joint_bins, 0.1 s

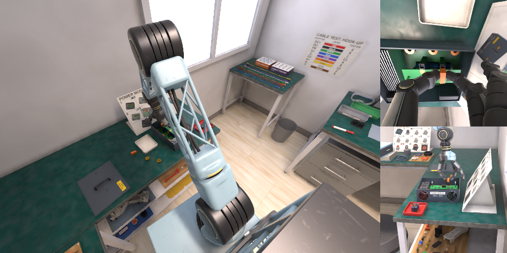R joints -2 38 -8 105 -6 30 -12, 740 -84 106, 11 -14 -98, 97 23 8, 8, tips 0 -19 175, 30 95 176, 0 13 177, -30 94 176. Torso joints 480. Camera 7 159 862, 57 -38 -73, -55 -84 0

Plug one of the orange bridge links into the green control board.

120 128 120 133 125 118 136 0 128 128 128 128 128 128 128 128 128 128 128 128 128
